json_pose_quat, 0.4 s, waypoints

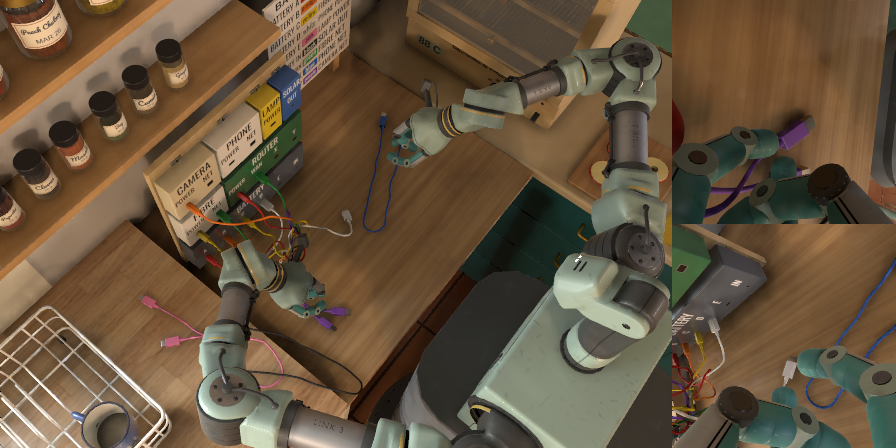R 521 -240 189, 58 28 -77, -69 -33 -64, 28, tips 0 29 102, 17 9 147, -16 9 147. L 448 68 51, -43 -42 -80, -57 -56 60, 20, tips 0 -28 102, 11 -7 146, -11 -7 147. Base. Camera 148 435 1333, 27 -36 -89, -77 -64 2
{"right": {"position": [0.521, -0.240, 0.189], "rotation": [0.290, -0.795, 0.502, -0.181], "gripper": 0.028, "thumb": [0.000, 0.029, 0.102], "index": [0.017, 0.009, 0.147], "middle": [-0.016, 0.009, 0.147]}, "left": {"position": [0.448, 0.068, 0.051], "rotation": [0.292, 0.874, -0.369, -0.124], "gripper": 0.020, "thumb": [0.000, -0.028, 0.102], "index": [0.011, -0.007, 0.146], "middle": [-0.011, -0.007, 0.147]}, "base": [0.000, 0.000, 0.000]}

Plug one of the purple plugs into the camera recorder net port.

{"right": {"middle": [-0.016, 0.010, 0.147]}, "left": {"position": [0.434, 0.066, 0.020], "rotation": [0.250, 0.894, -0.359, -0.101], "thumb": [0.000, -0.028, 0.100], "index": [0.011, -0.007, 0.147]}}
